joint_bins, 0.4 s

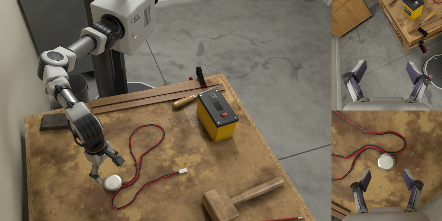R joints 168 70 62 -63 -80 -21, 434 -767 967, 17 -1 -99, -9 -100 -1, 80. L joints 169 13 89 29 -54 86, 588 218 1241, 48 -54 -69, -88 -34 -34, 96. Torso joints 547. Camera 840 -1163 1924, -28 58 -76, 89 46 2

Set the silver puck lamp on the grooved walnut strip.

129 132 130 123 130 130 212 128 128 128 128 128 128 255 128
